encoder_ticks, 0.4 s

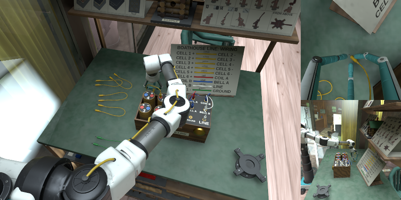R joints 76 31 -85 51 -104 62 16, 773 -222 47, 33 3 -94, -94 -9 -33, 22, tips 0 -18 200, 15 8 200, -15 9 200. Torso joints 449. Base. Camera -65 -389 992, 60 14 -78, 19 -98 -3
2910,2404,1085,2625,863,2751,2234,22,0,-18,200,15,8,200,-15,9,200,449,0,0,2048

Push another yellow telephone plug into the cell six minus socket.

2887,2406,1078,2638,847,2725,2277,23,0,-18,199,15,9,200,-16,9,200,449,0,0,2048
